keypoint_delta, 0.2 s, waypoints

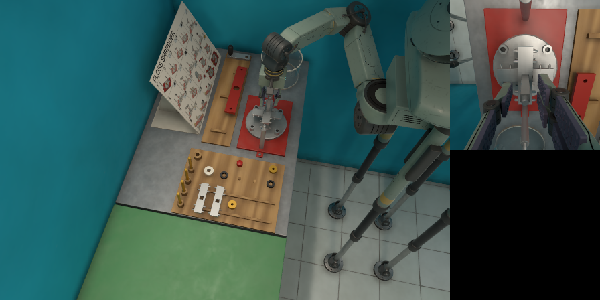R 156 1060 883, 0 100 0, -98 0 21, 34. Base. Camera 2009, 0 84 54, 100 0 0

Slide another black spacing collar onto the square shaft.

R500455494500500499500500500 B500500500
